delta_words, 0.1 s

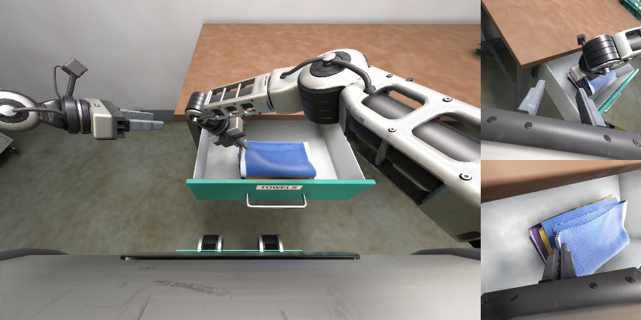R 11 448 339, 55 84 6, 84 -54 -8, 3. L -223 293 301, 66 57 49, 69 -20 -69, 53. Base. Head 0 58. Camera 1177, 0 85 53, 100 0 0

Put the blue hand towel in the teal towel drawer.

R right 3 down 3 away 8 tipaway 1 cw 1 close 3 L right 0 tipaway 0 B500500500 E500500
